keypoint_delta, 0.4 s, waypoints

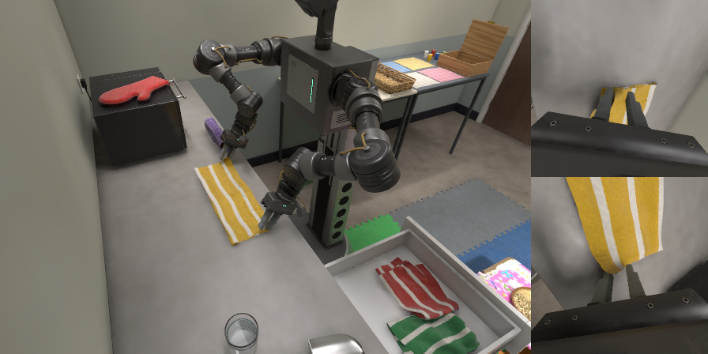R -177 798 1129, -48 85 -22, -77 -53 -37, 24. L 2 798 729, -48 85 -23, -77 -53 -36, 24. Camera 1739, 0 63 78, 100 0 0

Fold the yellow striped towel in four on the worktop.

R495492519500500501500500501 L512492483
